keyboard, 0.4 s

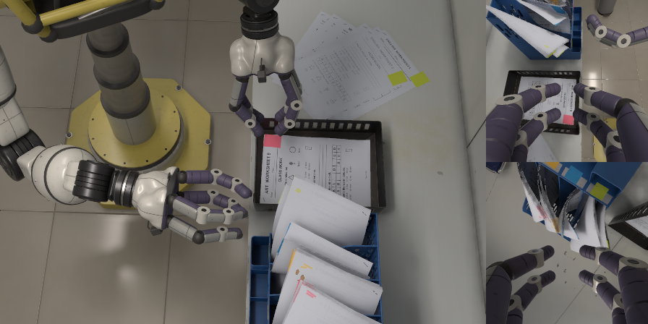R -14 1480 558, 98 6 -21, 14 56 82, 51, tips 30 -38 234, 29 38 234, -29 38 235, -29 -38 234. L 62 1488 798, 10 87 -49, -99 11 -1, 25, tips 30 25 235, 29 -25 235, -29 -25 235, -29 26 234. Camera 2491, 0 91 42, 100 0 0

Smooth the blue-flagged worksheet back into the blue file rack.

R> d32 f21 s2 e3 l8 x1 L> d39 r73 w6 k11 q2 j3
